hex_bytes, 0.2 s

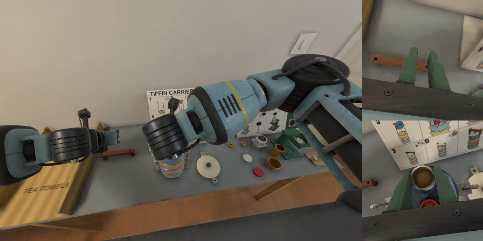R -39 346 277, -4 77 64, 100 -1 7, 34. L -280 397 305, -9 74 67, 99 1 12, 17. Base. Head -7 45. Camera 569, 0 71 71, 100 0 0

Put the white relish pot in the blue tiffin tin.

7A07CA84E8168017F1FEE800800800800800800D83800800800800800
